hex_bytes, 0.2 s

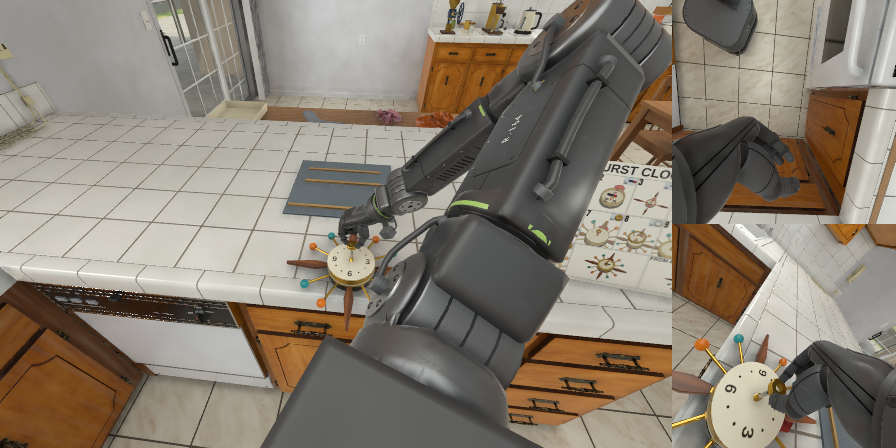R 40 490 459, 0 100 1, -91 0 40, 8, tips 13 26 104, 12 55 106, 5 38 53, -9 36 47, -18 35 42. L -629 434 -555, -65 44 -62, -33 -90 -28, 21, tips 10 -18 104, 17 -47 105, 0 -56 107, -8 -34 51, -18 -31 46. Base. Head -62 43. Camera 604, 0 68 73, 100 0 0

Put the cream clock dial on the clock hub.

80B80A7FE7FD80050EFFF8008008008008008008008008008008008008008008007F97FE807800800800BD4800800800800800800800800800800800800800800800800800800800800
